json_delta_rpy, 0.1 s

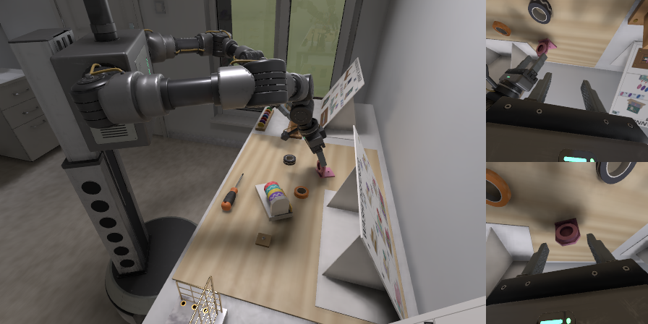R 698 -157 89, 41 -2 -91, 6 100 0, 74. L 661 30 175, 59 -54 -60, 68 73 0, 57. Base. Camera 295 -887 641, 13 80 -59, 98 -18 -2

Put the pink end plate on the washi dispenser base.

{"right": {"position": {"x": 2.1, "y": 0.3, "z": -3.5}}}
